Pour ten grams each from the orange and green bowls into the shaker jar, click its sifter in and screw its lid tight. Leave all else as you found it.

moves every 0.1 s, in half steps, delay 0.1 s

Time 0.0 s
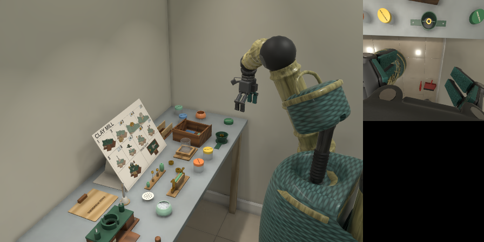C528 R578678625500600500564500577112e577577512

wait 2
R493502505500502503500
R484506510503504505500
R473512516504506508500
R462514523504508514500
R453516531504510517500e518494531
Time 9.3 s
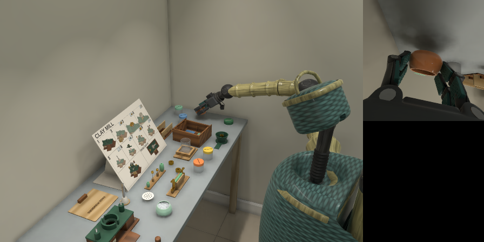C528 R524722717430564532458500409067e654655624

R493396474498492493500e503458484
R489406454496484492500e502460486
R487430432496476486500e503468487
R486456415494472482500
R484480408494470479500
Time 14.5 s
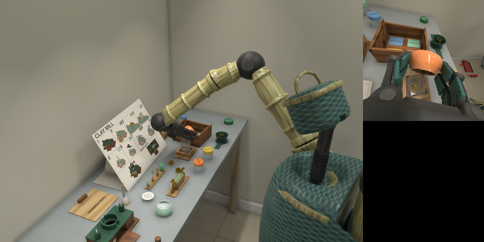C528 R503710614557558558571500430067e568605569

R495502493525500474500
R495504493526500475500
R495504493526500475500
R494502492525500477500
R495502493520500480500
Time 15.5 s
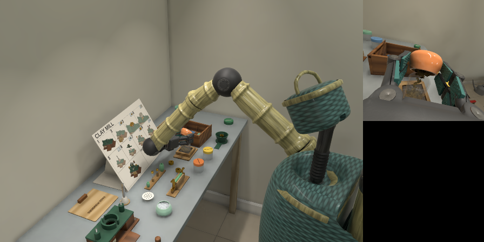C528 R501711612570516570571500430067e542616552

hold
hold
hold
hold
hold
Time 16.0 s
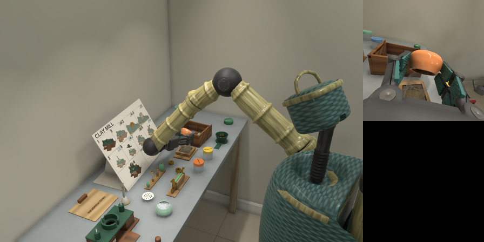C528 R501711612569516570571500430067e542616552

hold
hold
hold
R500498500496500505500
R502498501489500509500
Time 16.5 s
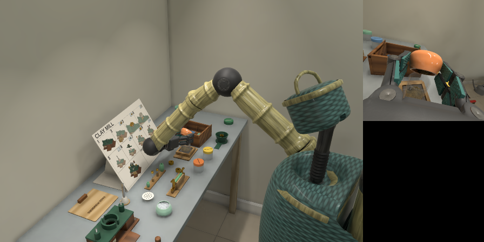C528 R501711612569516570571500430067e542616552

R506498502483500517500
R506498505478500523500
R508496506474500525500
R508494506472500526500
R508496506472500526500
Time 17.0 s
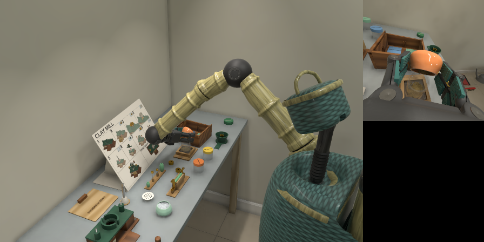C528 R502711613564541565571500430067e553609560

R505494507472500526500
R506496505472500526500
R506494505471500528500
R506492505471500528500
R505492507474500528500
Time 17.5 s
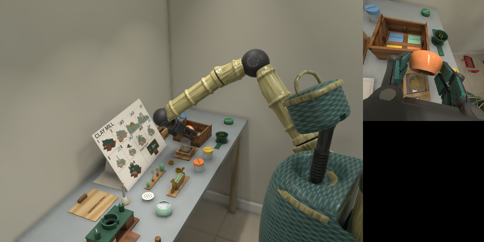C528 R503710615550571550571500430067e573604574

R505494507474500528500e578498547
R505494504472500526500
R505494504472500526500
R506494505471500528500
R506492505471500528500
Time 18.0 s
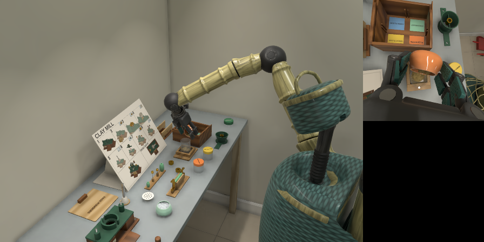C528 R504708616529591530571500430067e594604587

R506492505472500526500
R506494505472500526500
R505496504472500526500
R505494507472500526500
R505488510472502526500
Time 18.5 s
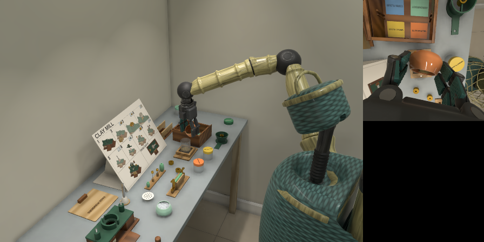C528 R506707617505600505571500430067e615612601

R508462528478510523500
R511438549485518518500e554514514
R514444570487524515500
R514468583488530514500
R516490592489532517500
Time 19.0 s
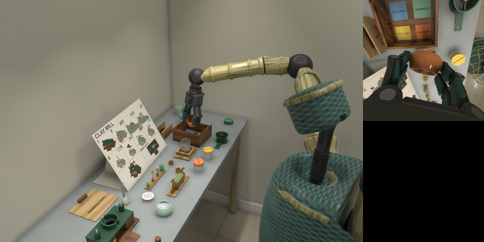C528 R509696629485598489560500420067e632620609

R516496589490532518500
R516496587492532519500
R515498588492532519500
R516500589493532520500e534526513
R518500591496534520500e533524510
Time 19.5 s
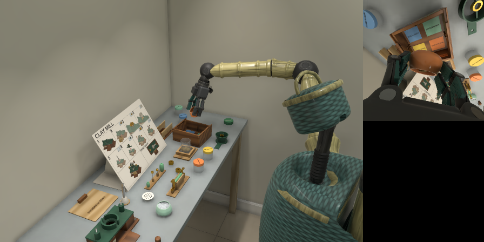C528 R513695654466593487534499406067e642630614

R516494587498532521500e532526511
R515496588498532521500
R515498591499532520500
R518498591500534521500
R515496588502534523500
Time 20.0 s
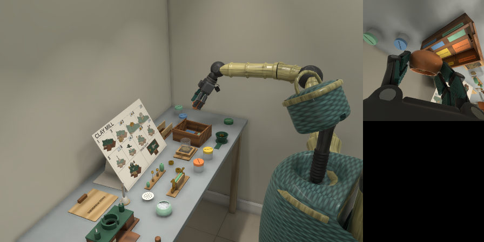C528 R517695679446584497505499400067e649637617

R516496589503532521500
R516500589504532519500
R516502589506532521500
R515516588508532522500e509516505
R514534585507532519500
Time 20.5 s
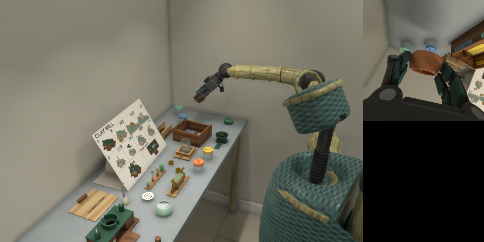C528 R522695703433573517475500403067e654643619

R511564567507526516500
R507588548507518511500
R503606524505510507500
R500606506
R498592496
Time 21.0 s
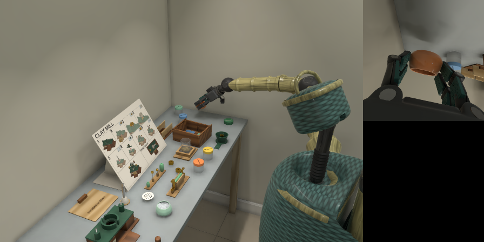C528 R524717718430564532458500409067e654652623

R497570495e489524509
R498548496
R500528497500500500518
R500512497
hold
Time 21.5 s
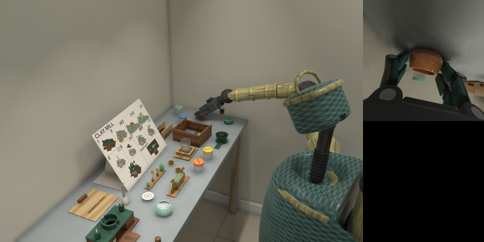C528 R524732717430564532458500409081e653659625

hold
hold
hold
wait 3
R500496497
hold
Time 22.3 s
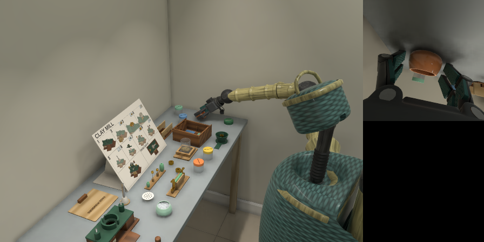C528 R524732717430564532458500409085e652659625

hold
hold
R500480500
R498456499
R498426496
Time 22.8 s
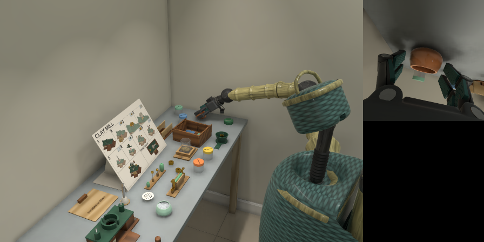C528 R524729717430564532458500409085e653659625

R496410486500496497500
R491408461500488497500
R486422433500478497500e523476488
R481448411498470496500e525490492
R474468397497464495500e522502495
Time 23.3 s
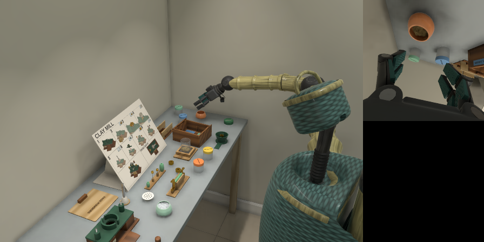C528 R522708707428565524469501405085e657651622

R474488392497460495500e518512500
R474496389500460494500e516512500
R475500387500460494500e509512502
R476500388498462496500e500506503
R475502390498462496500
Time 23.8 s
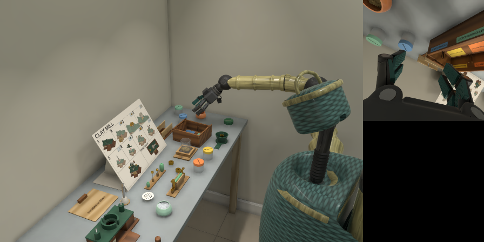C528 R515705678428569498503501400085e661652621

R474502389500460494500
R475502390500460494500
R476502388500460494500
R476502388500460494500
R476502388502462494500
